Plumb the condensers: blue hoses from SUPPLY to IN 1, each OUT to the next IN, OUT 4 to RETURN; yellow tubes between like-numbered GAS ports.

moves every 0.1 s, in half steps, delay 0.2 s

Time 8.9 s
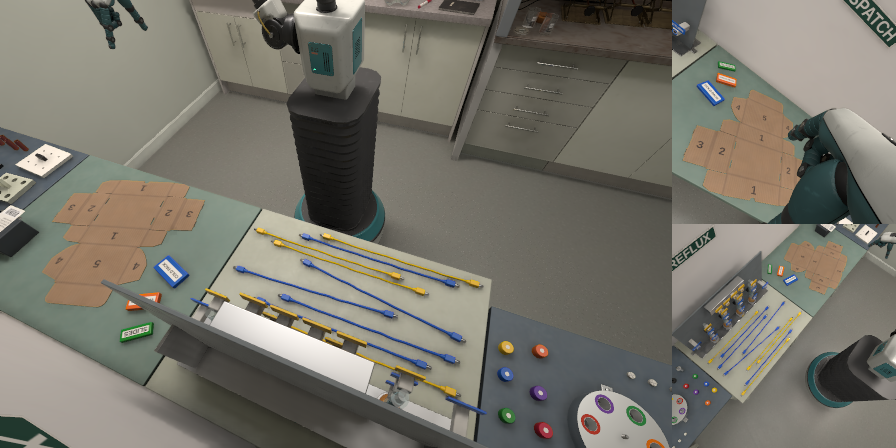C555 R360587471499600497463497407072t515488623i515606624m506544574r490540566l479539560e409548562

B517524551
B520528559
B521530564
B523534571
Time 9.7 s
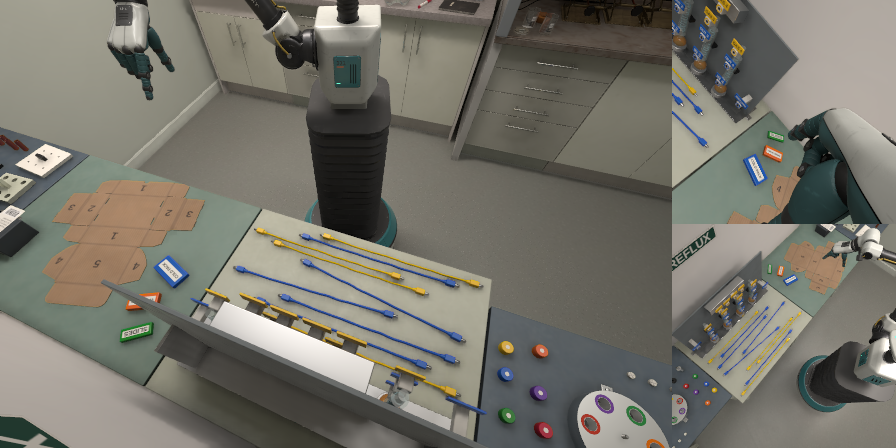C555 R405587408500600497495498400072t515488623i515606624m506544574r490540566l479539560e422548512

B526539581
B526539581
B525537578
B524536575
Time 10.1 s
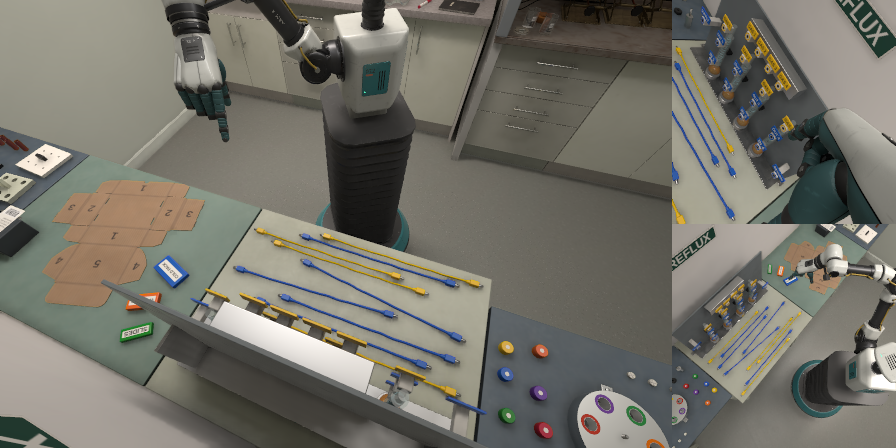C555 R450587374501600498520498402072t515488623i515606624m506544574r490540566l479539560e441548478

B523534571
B521531566
B520528560
B517525552
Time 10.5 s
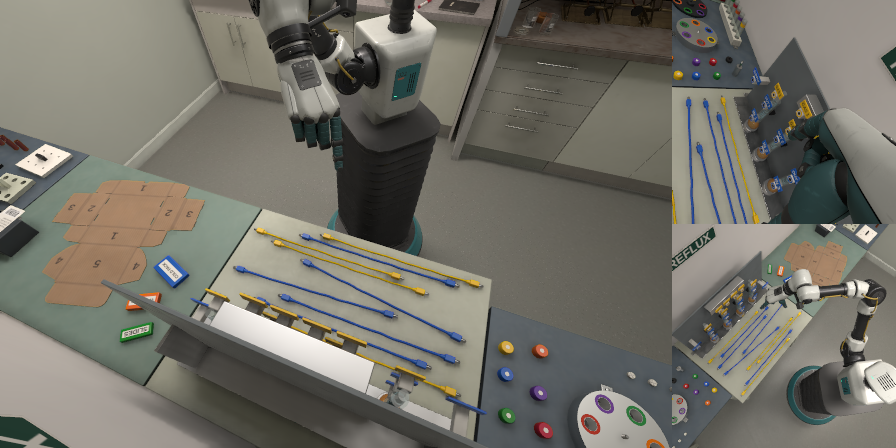C555 R498587353501600498541498409072t515488623i515606624m506544574r490540566l479539560e465548453

B515521545
B512517537
B509512527
B506508518
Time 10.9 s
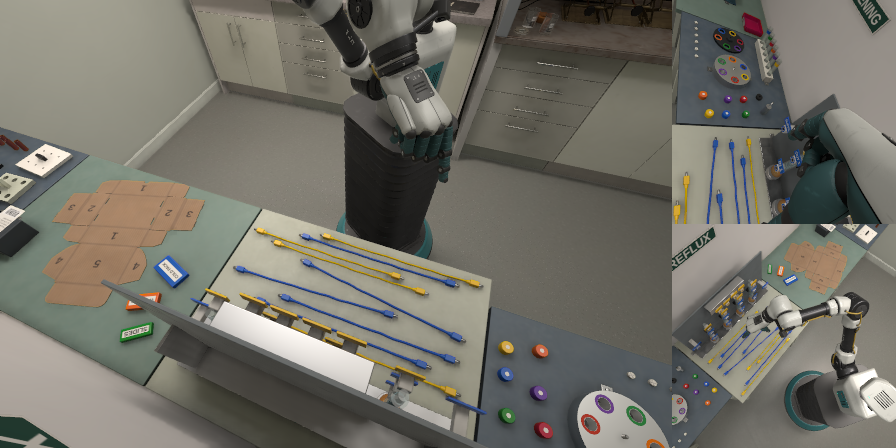C555 R535587345501600498556498417072t515488623i515606624m506544574r490540566l479539560e486549438

B503503508
hold
hold
hold
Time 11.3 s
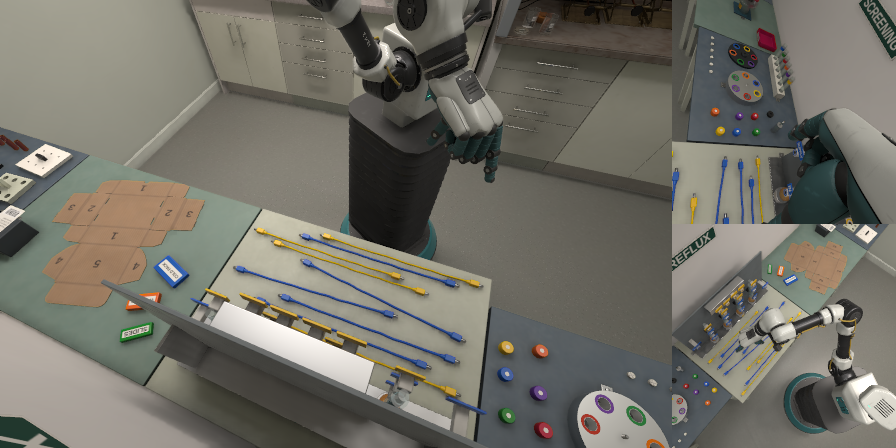C555 R549587344501600498560498420072t515488623i515606624m506544574r490540566l479539560e494549434

hold
hold
hold
hold
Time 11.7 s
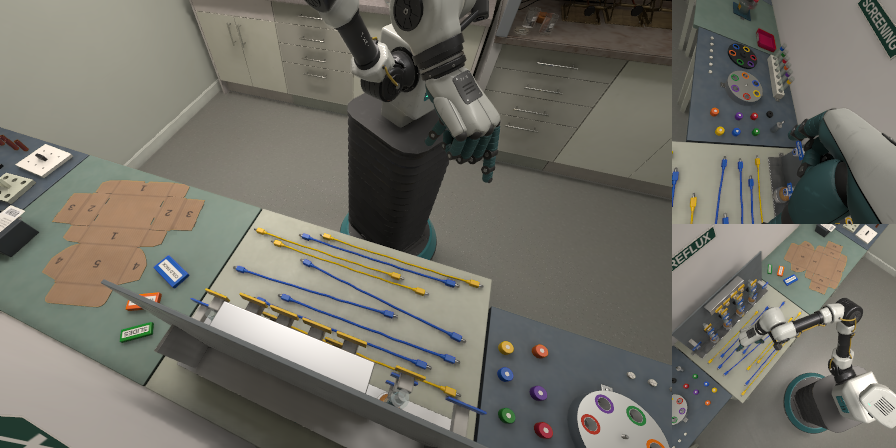C555 R548587344502600498560497420072t515488623i515606624m506544574r490540566l479539560e494548434

hold
hold
hold
R503500499497498501500
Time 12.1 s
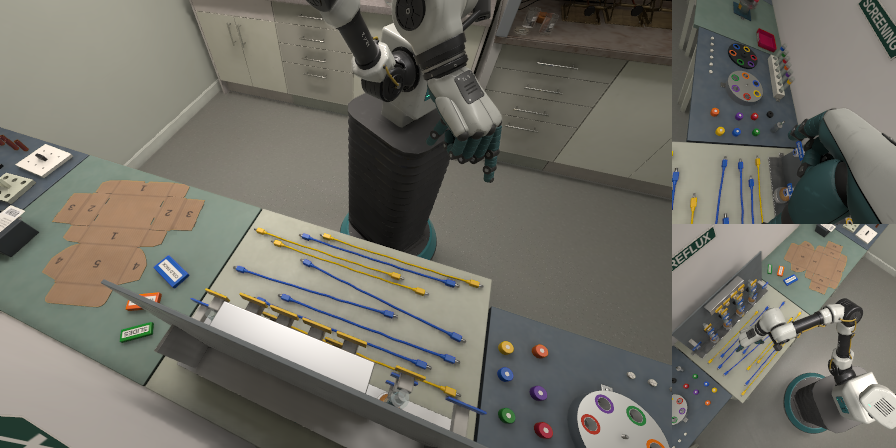C555 R548587344502600498560498420072t515488623i515606624m506544574r490540566l479539560e494548434

R503504497497496503500
R502508495496496505500
R501510492493494506500
R502512490490492507500
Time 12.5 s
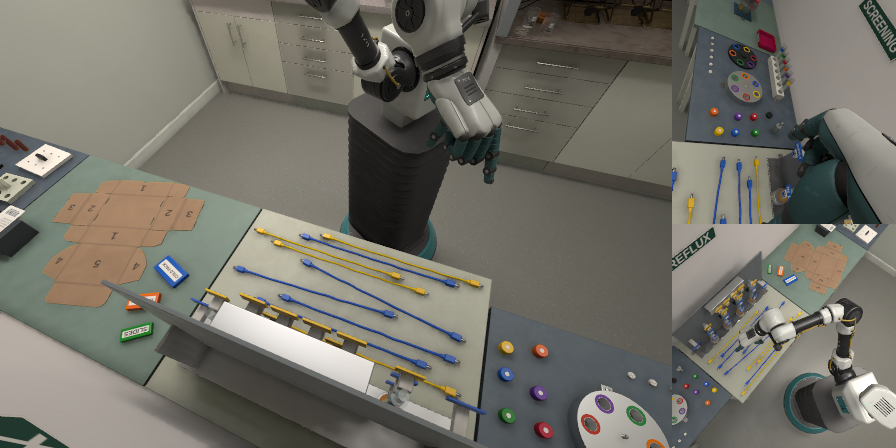C555 R548588343501600497562497421072t515488623i515606624m506544574r490540566l479539560e494549433

R503514488490490509500
R506518487489488510500
R506520485486486511500
R509522484484484511500
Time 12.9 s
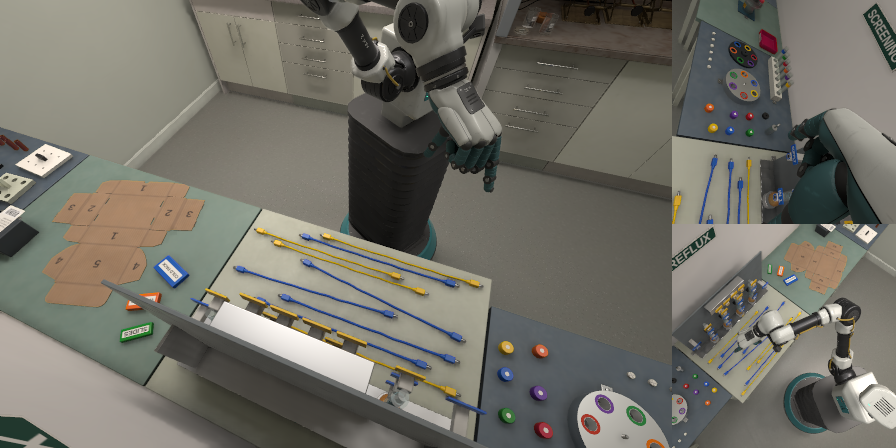C555 R548591341496600491566496425072t515488623i515606624m506544574r490540566l479539560e493550432

R511524485484482512500
R513526486484478512500
R517526486481476513500
R521528487479474513500
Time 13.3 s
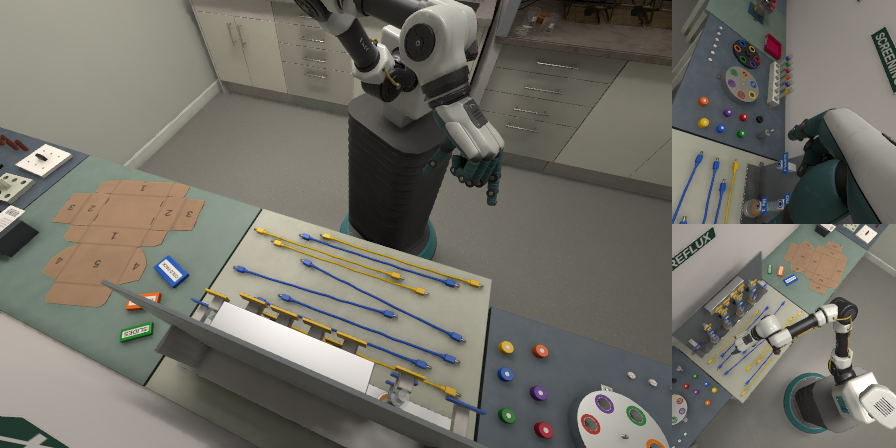C555 R549596337489597479575494434072t515488623i515606624m506544574r490540566l479539560e492552429

R528530491477470512500
R532528492477468512500
R537526496475466513500
R542522499473462512500
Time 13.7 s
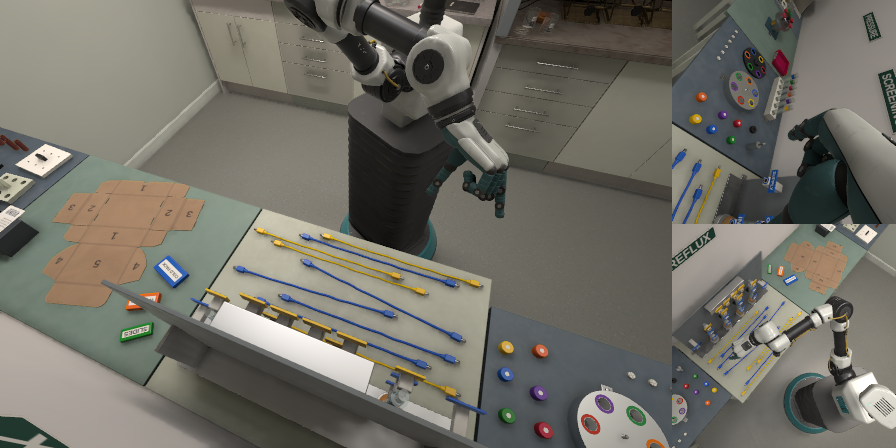C555 R553603333486592463587493451072t515488623i515606624m506544574r490540566l479539560e490555425

R544516500472462509500
R544510500468460508500
R546502500464460506500
R544492500463460505500
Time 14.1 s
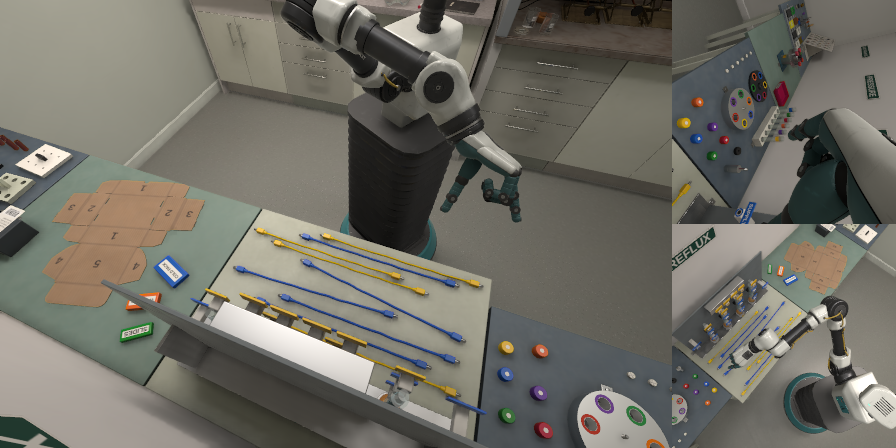C555 R562608331491581442597495477072t515488623i515606624m506544574r490540566l479539560e488559421

R542482499461462505500
R540472498457462503500
R538468499455462502500
R535464500453464503500
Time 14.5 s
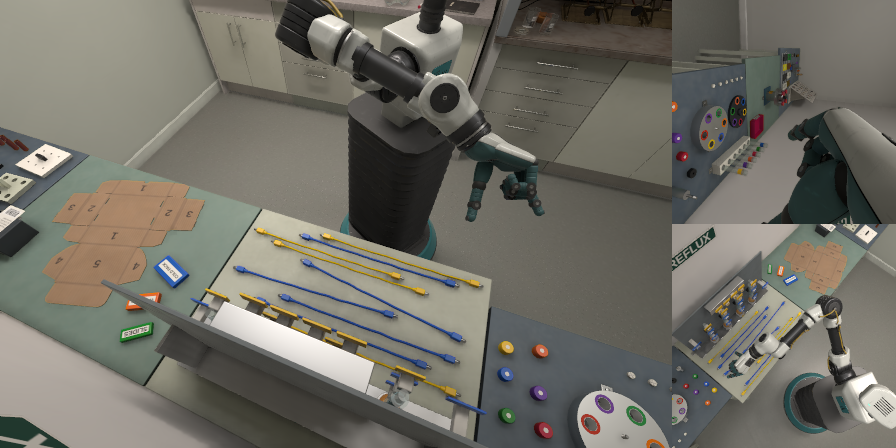C555 R572606329508562422600498508072t515488623i515606624m506544574r490540566l479539560e484565416

R533462504450464504500
R532462512450464504500
R531462518449464502500
R528460526447464501500
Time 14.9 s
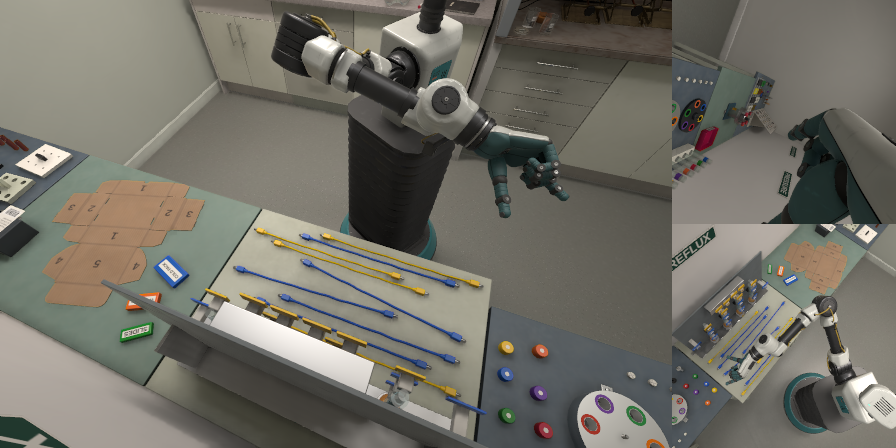C555 R580598329530533411594508534072t515488623i515606624m506544574r490540566l479539560e481572412

R524462530446464503500
R521460538445464502500
R516464542445466502500
R512470547445466502500
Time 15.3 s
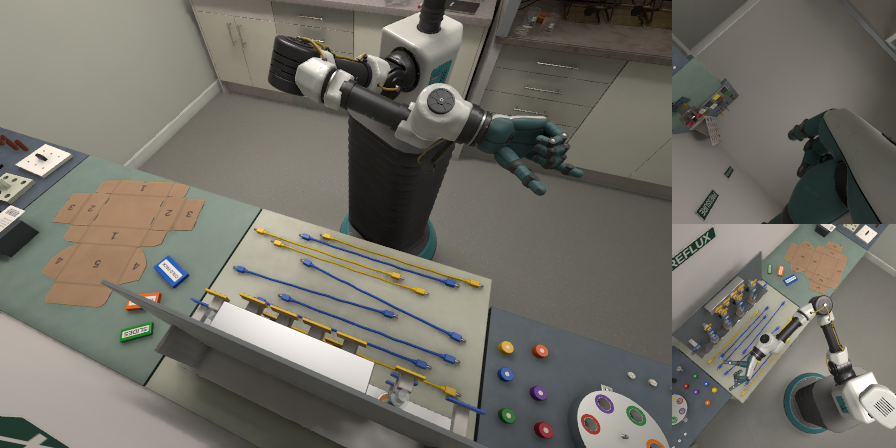C555 R586589334553500415582527551072t515488623i515606624m506544574r490540566l479539560e477581409

R507478549444468504500
R503488552443468505500
R499500552445470506500
R499514552446472509500
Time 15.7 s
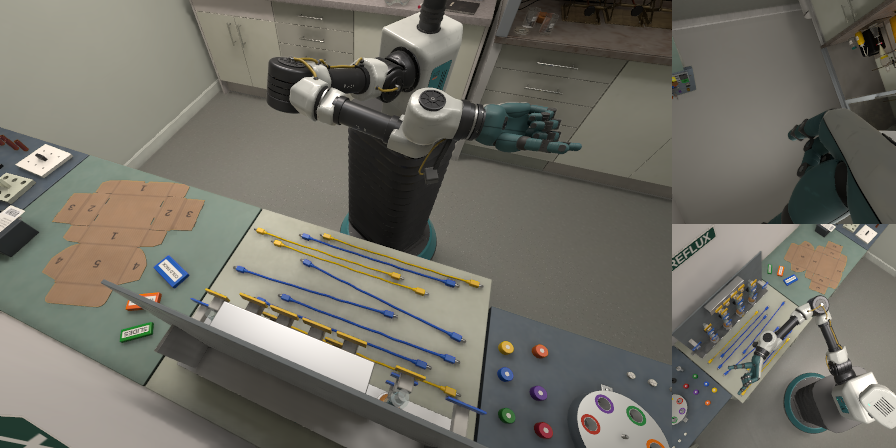C555 R588582344572470438568550554072t515488623i515606624m506544574r490540566l479539560e473590407

R497526551444472513500
R497536547445474515500
R494548543446474518500
R493558536448476519500
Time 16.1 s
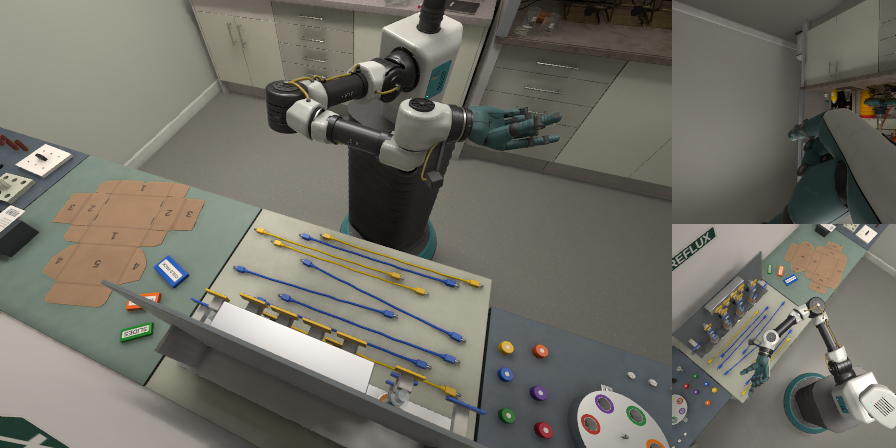C555 R588584356584455470553574541072t515488623i515606624m506544574r490540566l479539560e470602405

R493566532452478520500
R494576528452478525500
R494582524455480528500
R496586524457480529500
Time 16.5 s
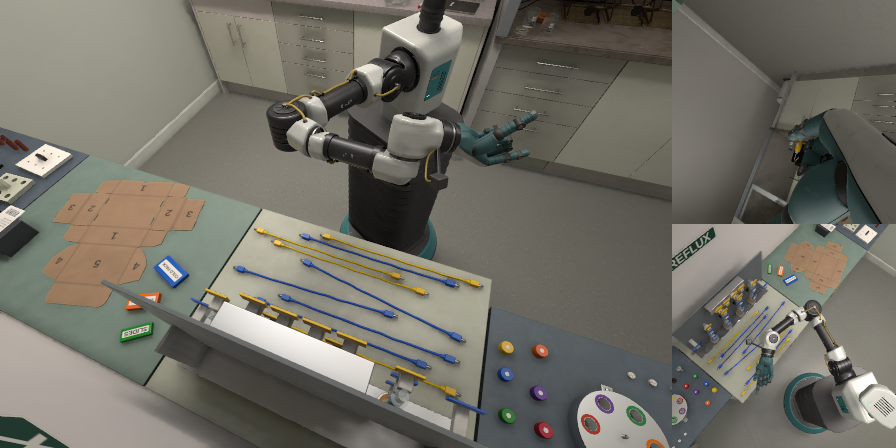C555 R586597365592462502537591517072t515488623i515606624m506544574r490540566l479539560e470614403

R497586527458480530500
R499586528460482531500e508546497
R499584528459484532500e511544496
R497580523461484533500e511536494
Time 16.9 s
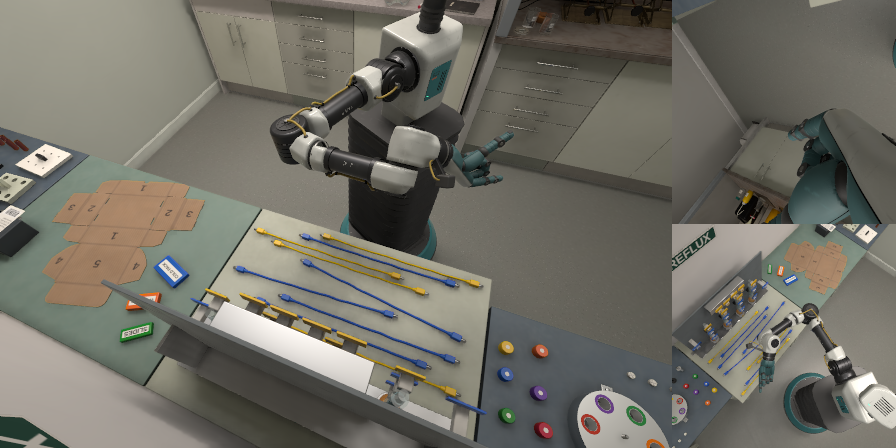C555 R585617371596485525518598490072t515488623i515606624m506544574r490540566l479539560e471622402

R495574517462486531500e512532497
R495570511462490531500
R494564504463492530500
R493558497463494530500
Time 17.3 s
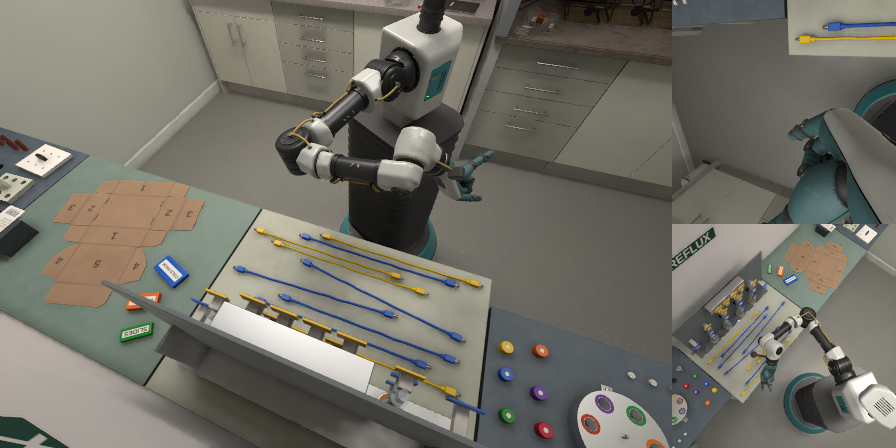C555 R583636376592516536499593462072t515488623i515606624m506544574r490540566l479539560e473631401

R491550490464496528500
R490542483465498526500
R489538480466500527500
R488530477468504523500
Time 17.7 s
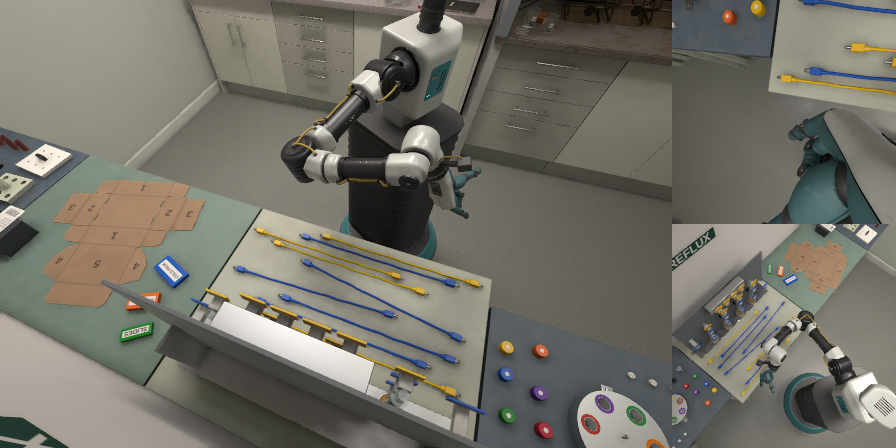C555 R581651375584544532483577439072t515488623i515606624m506544574r490540566l479539560e476637401

R490522474469504521500
R489516471469506521500
R491510472470508518500
R491506472471508516500
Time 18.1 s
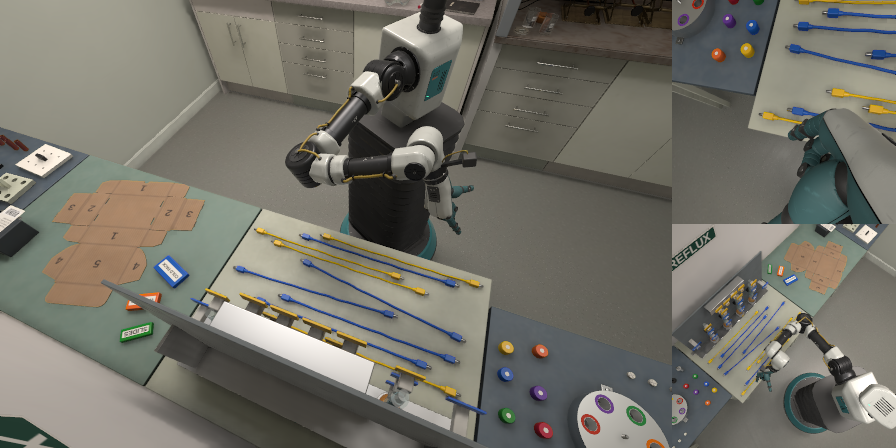C555 R578659369575564518471556423072t515488623i515606624m506544574r490540566l479539560e478642400

R491500472474508515500
R490496474475510513500
R490492474475512511500
R491490476478512510500
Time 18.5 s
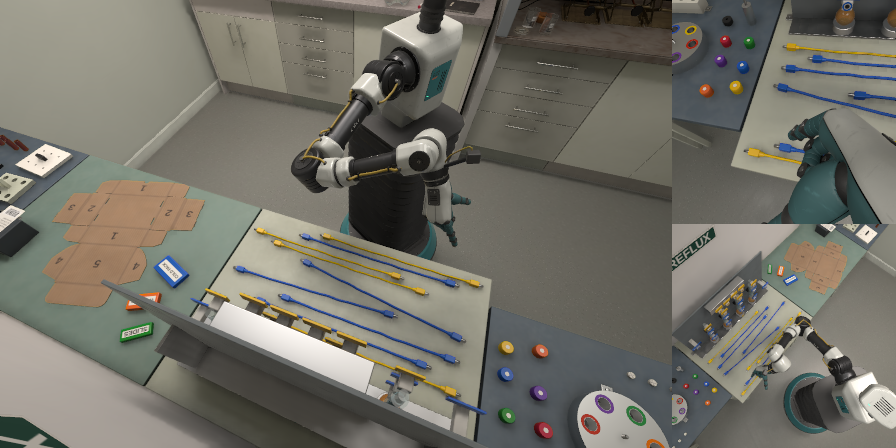C555 R575661361567574499460535415072t515488623i515606624m506544574r490540566l479539560e481647399

R490488478480510511500
R491486481481510509500
R493486482482510505500
R492486483483510503500
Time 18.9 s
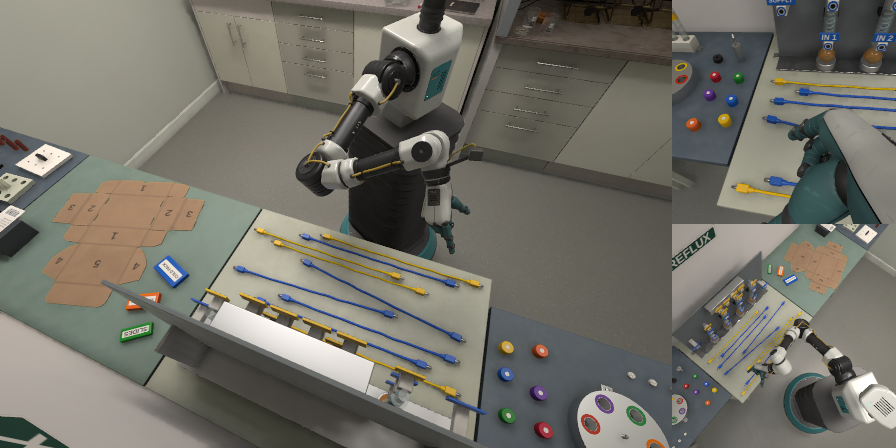C555 R572660355560578482452517414072t515488623i515606624m506544574r490540566l479539560e484650399

R492486488485510504500
R493484490487510505500
R495484491489508504500
R495486491490506502500
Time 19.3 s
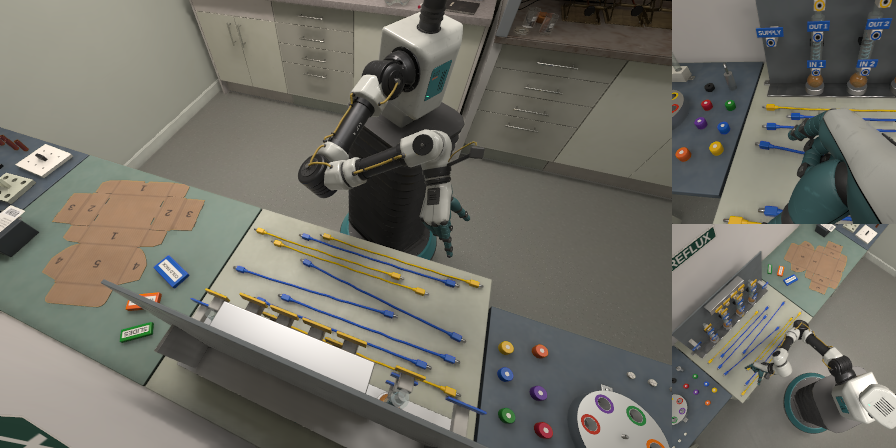C555 R569658350555577468445505417072t515488623i515606624m506544574r490540566l479539560e485652399

R496488494491506500500
R497490497493506501500
R499492497495504502500
R499492497
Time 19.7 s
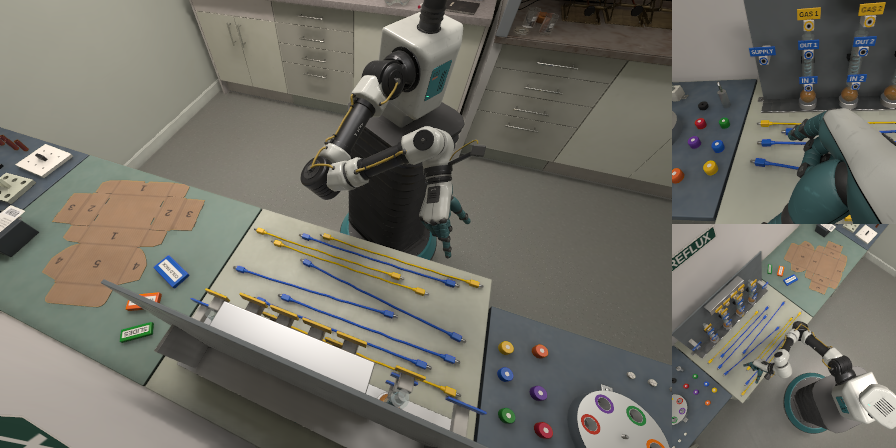C555 R568655348552575459440498420072t515488623i515606624m506544574r490540566l479539560e487653398

R500494500497502501500
hold
hold
hold
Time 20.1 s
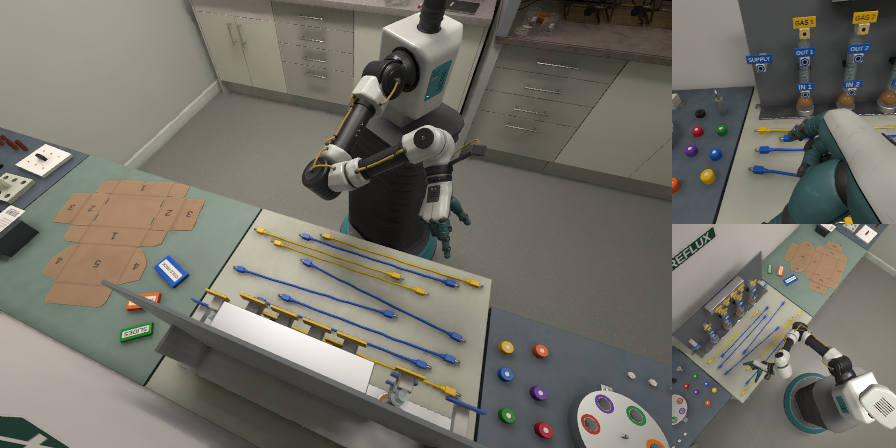C555 R567654347550574456439495421072t515488623i515606624m506544574r490540566l479539560e488654398

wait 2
R503494503
R505492504
hold
R503496503
hold
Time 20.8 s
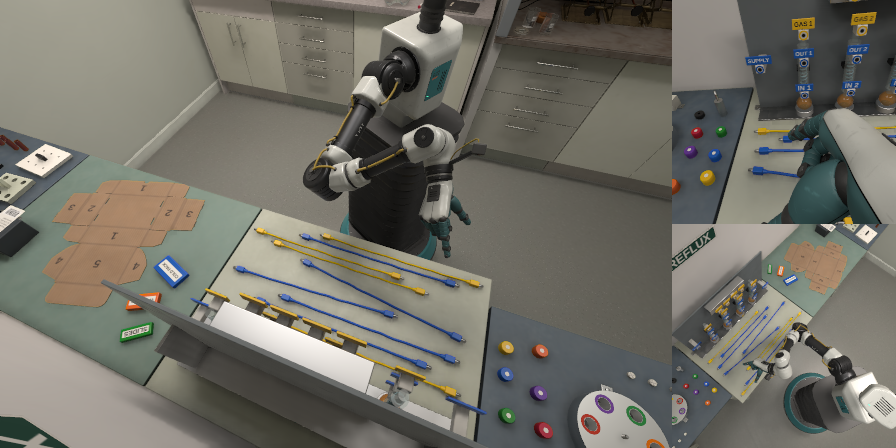C555 R567654347550574456439495421072t515488623i515606624m506544574r490540566l479539560e488654398

Rt500501500i500499500
R501498503503502497500t500512501i500489501
R501498503509508491500t500514501i500487501
R502496501514514482500t500514501i500485501
R502498501522518475500t500513500i500486500
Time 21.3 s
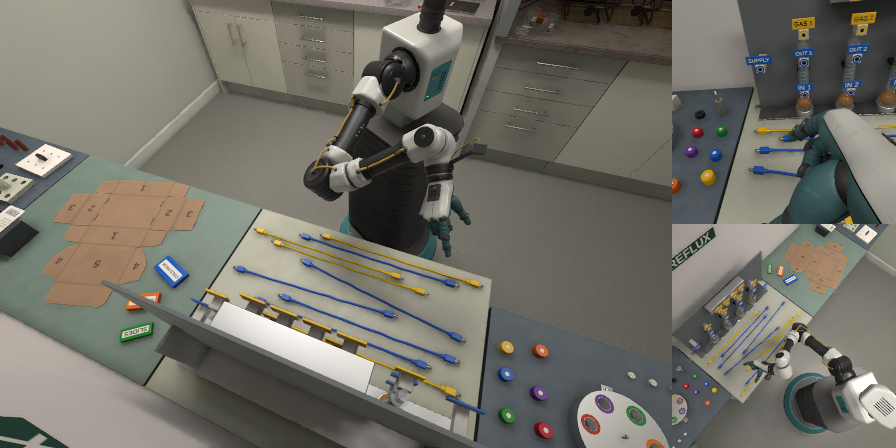C555 R567654347551574456438496421066t515492624i515601625m506544574r490540566l479539560e488654398

R499500502526522470500t500513500i500487500
R499502502529524469500t500513500i500488500
R501502503530526467500t500511500i500488500
R501504503532524466500t500509500i500489500
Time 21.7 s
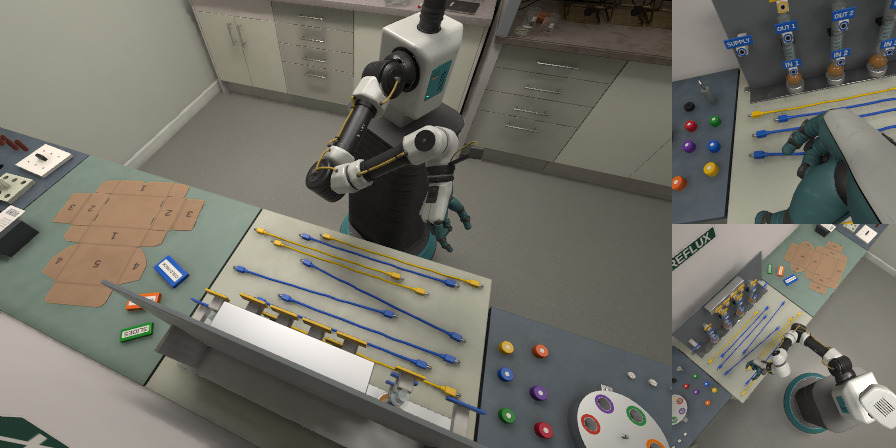C555 R567654347558571460430519431038t515510624i515582625m506544574r490540566l479539560e490654396

R501506503532524466500t500509500i500496500
R499508502532526466500t500502500i500497500
R498508504532526468500t500503500
R500508504533526469500t500504499i500494499r500500499
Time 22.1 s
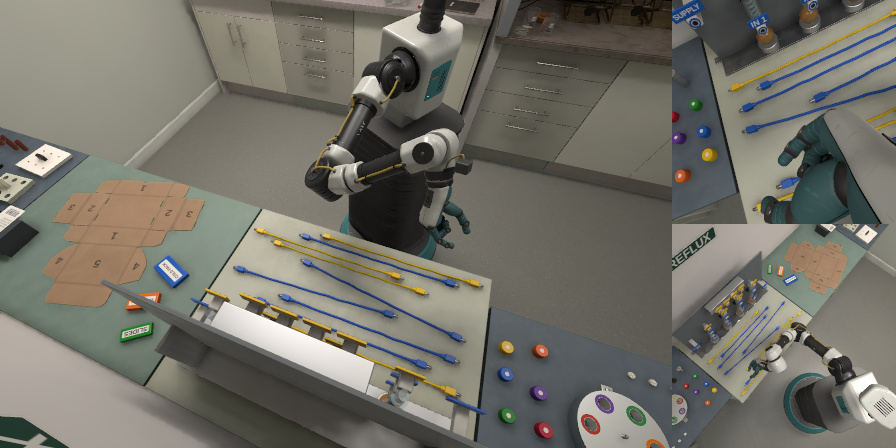C555 R568655347568564464428551453019t515522625i516570625m506544574r490540566l479539560e489651396

R500508504533526469500t501514496i501485496m500500497r500500497l500500498
R501508503532526468500t500506499i500495499m500500499r500500499l500500499
R501508503532528468500t499497501i499505501m500500501r500500501l500500501
R500508504531530470500t499493502
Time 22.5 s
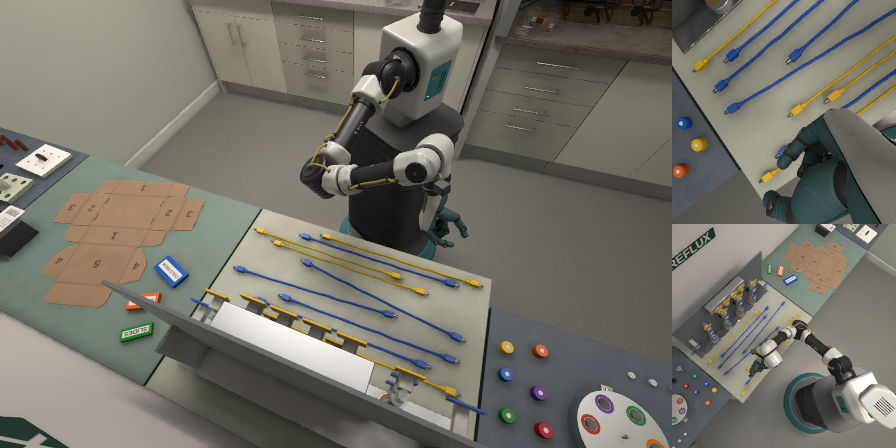C555 R568658348575556465436575482009t515529623i516563624m506544573r490540565l478539559e486649396

R501506503531530470500
R504504502533530471500
R504504502532530473500
R505504502530530472500
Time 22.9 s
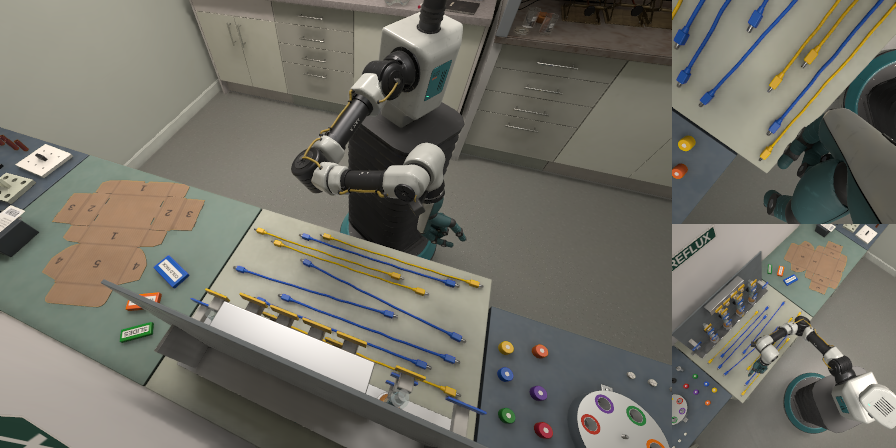C555 R568660348579546460455588514013t515527624i515567625m506544574r490540566l478539560e481644399

R506504501530532472500
R506502501530532472500
R509502500530532472500
R512502499532532473500
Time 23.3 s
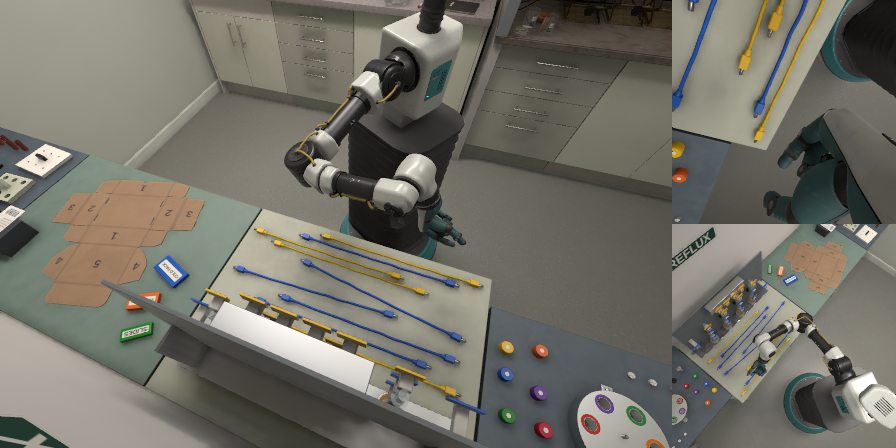C555 R568661347578540451481588543014t515526624i515567625m506544574r490540566l478539560e477641401

R512504499531530474500
R513506499531532474500
R513506499529532474500
R515506500530532472500
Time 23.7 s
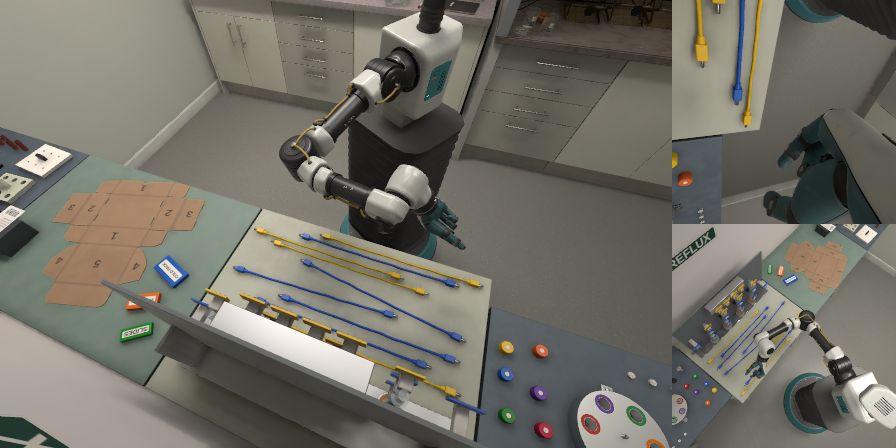C555 R570662346572538442511576564014t515526624i515567625m506544574r490540566l478539560e473638403

R515506500532532473500
R517508501531532474500
R517510501531532474500
R517510501530532472500
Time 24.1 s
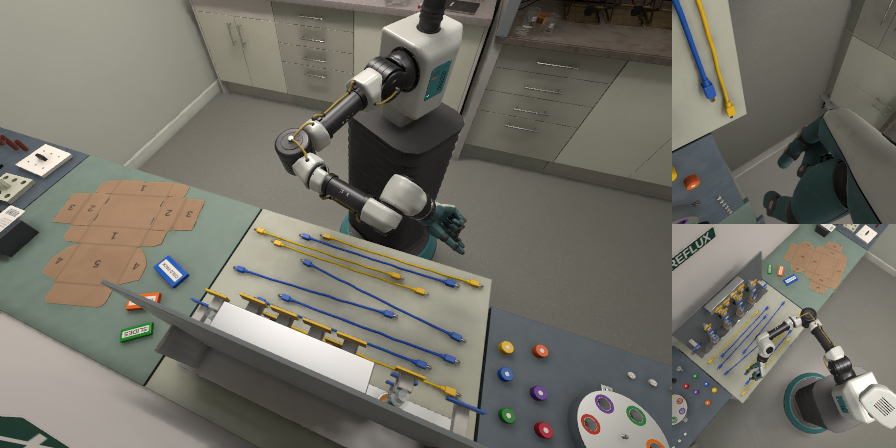C555 R572664346565538434541555573014t515526624i515567625m506544574r490540566l478539560e471634405

R514512502530534472500
R514512504532534473500
R513512506530532472500e493510510
R511512505530532472500
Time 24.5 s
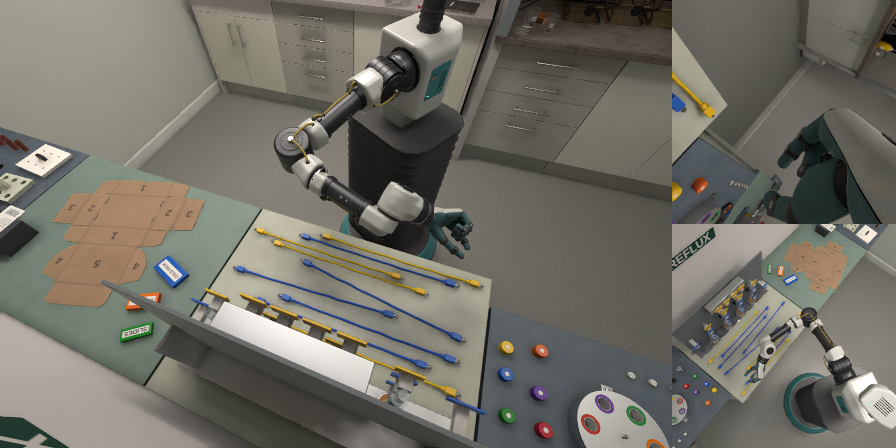C555 R574667346556542429567527569014t515526624i515567625m506544574r490540566l478539560e469633406

R508514506529532474500
R508512508530532472500
R505512509528532471500
R503510508528532471500
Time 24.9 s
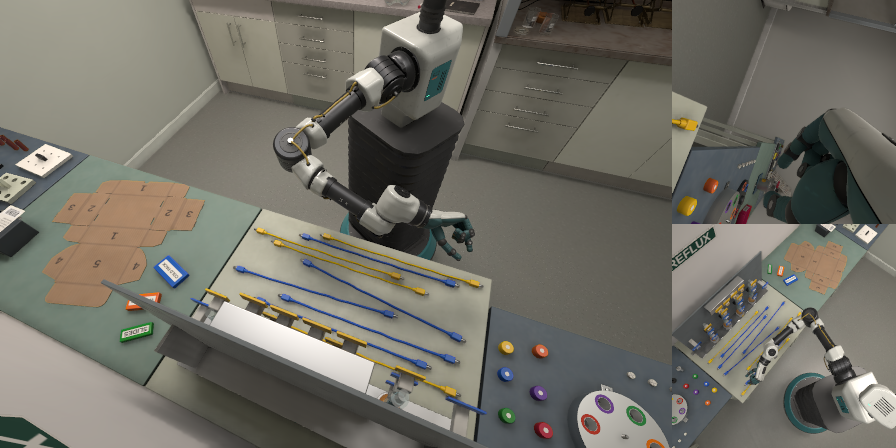C555 R576671346547549427585497553014t515526624i515567625m506544574r490540566l478539560e468637409

R501510507528534471500
R499508508528534471500
R499506508526532470500
R497506507527532468500
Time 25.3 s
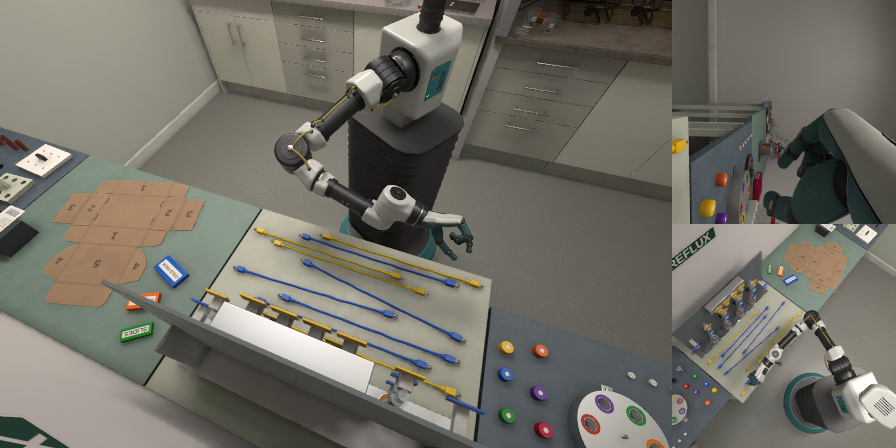C555 R575674348541555427591468527014t515526624i515567625m506544574r490540566l478539560e467645414

R493504506526534470500
R490504507526534470500
R491504505526532470500
R489504504527532468500
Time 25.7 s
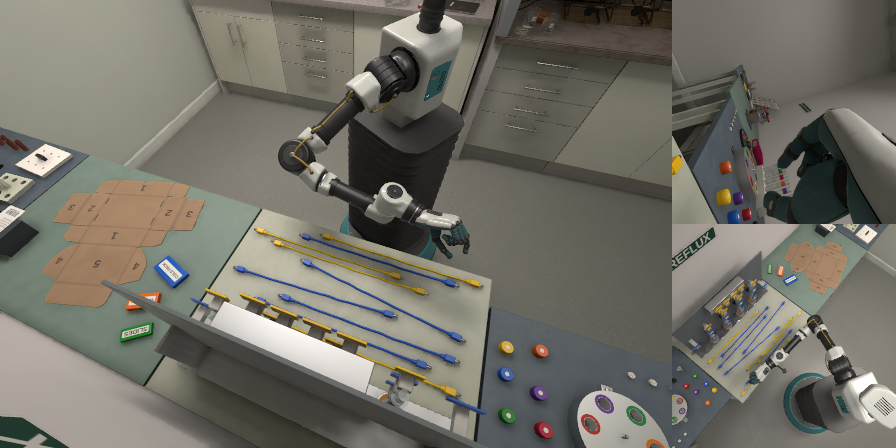C555 R573676349537562430584446496014t515526624i515567625m506544574r490540566l478539560e467656422

R489502504526532470500
R489504504527534468500
R490506502527534468500
R490506502526532470500
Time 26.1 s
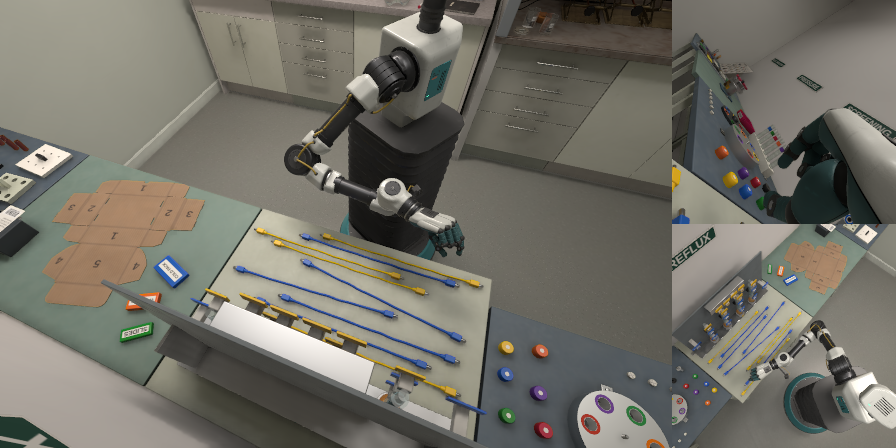C555 R570677350535567435565432465014t515526624i515567625m506544574r490540566l478539560e470667431

R490508502527530468500
R490512502529530469500
R493514501530530467500
R497514501530528467500
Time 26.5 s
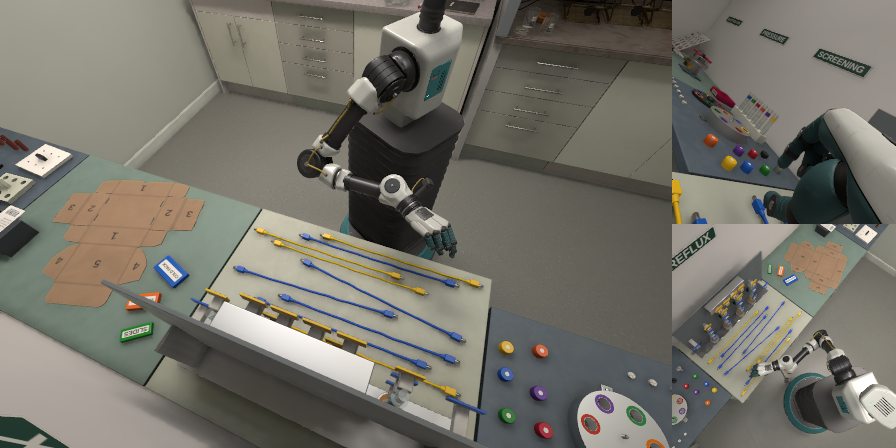C555 R567679351537571441537430439014t515526624i515567625m506544574r490540566l478539560e478679441

R500520500531526470500
R500524500533526469500
R503528499533526469500
R504530495533526469500
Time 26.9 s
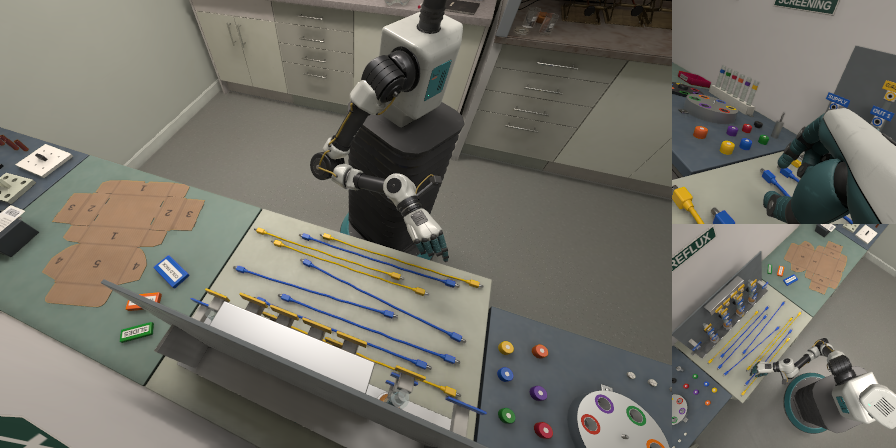C555 R566683351543575449506442419014t515526624i515567625m506544574r490540566l478539560e489689447

R507536494537524470500
R506538492536524472500
R504536491532522477500
R504534491530518482500
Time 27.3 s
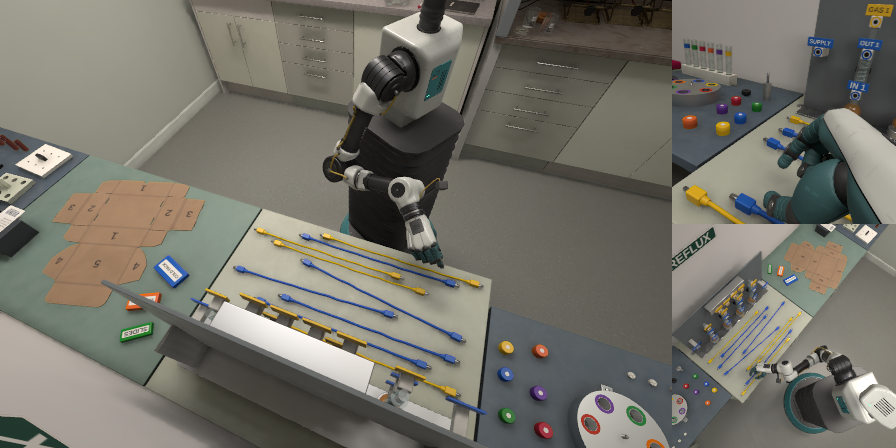C555 R567691350553575460478467408014t515526624i515567625m506544574r490540566l478539560e499694449

R503524493522514486500
R502514496513508490500
R502506501506504496500
R502500501
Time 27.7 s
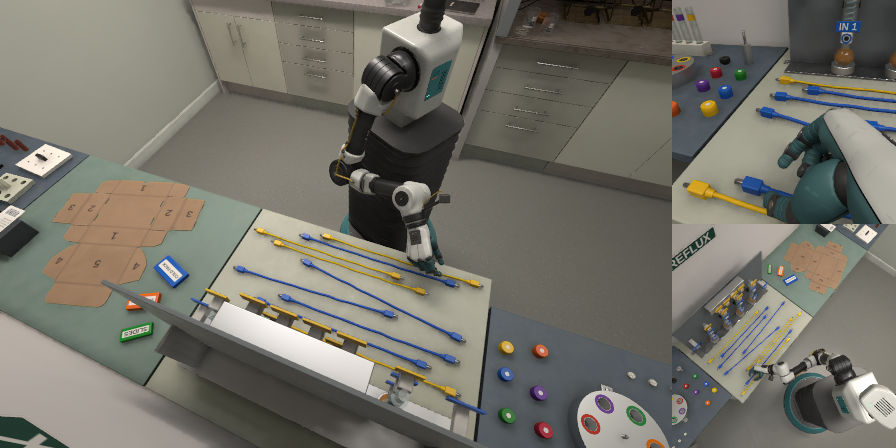C555 R568698348559574468462491408014t515526624i515567625m506544574r490540566l478539560e504696447

hold
hold
R511504490500498500500
R523514477t500501500
